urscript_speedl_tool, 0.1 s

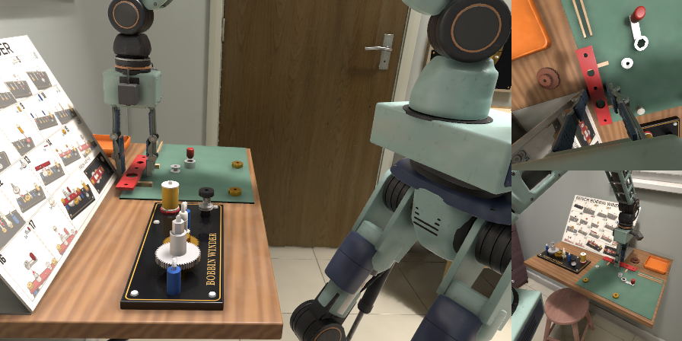R -220 303 803, 0 100 0, 100 0 3, 45. Base. Camera 1137, 3 35 94, 100 -7 0

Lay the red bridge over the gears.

speedl(in_tool([0.000, 0.000, 0.000, 0.00, 0.00, 0.00]), a=5)
rq_move(207)
set_base([0.000, 0.000, 0.00])
